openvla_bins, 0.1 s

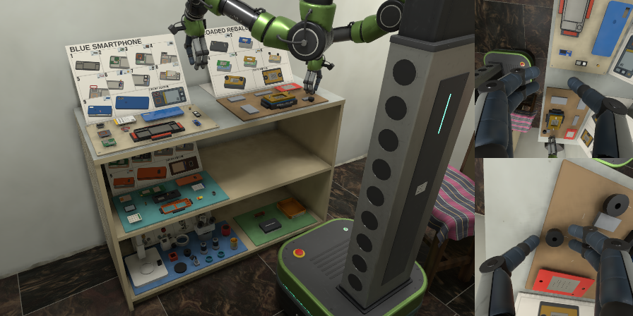R 333 -305 1616, -2 87 49, -61 38 -70, 39, tips 0 -29 145, 12 27 146, -12 28 146. L -137 -315 1205, 1 86 51, -52 -43 73, 39, tips 0 28 145, 12 -28 147, -12 -28 146. Base. Camera 1365, 0 -86 -52

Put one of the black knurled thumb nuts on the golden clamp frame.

128 128 128 128 128 128 79 128 128 128 128 128 128 128 128 128 128 128 128 128 128 128 78 128 128 128 128 128 128 128 128 128 128 128 128
